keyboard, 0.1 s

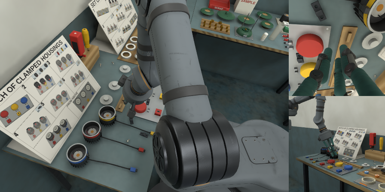R 0 656 492, -15 91 38, -83 9 -55, 19. Base. Camera 1521, 8 78 62, 99 -10 0

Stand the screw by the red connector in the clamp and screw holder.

> s10 e8 j2
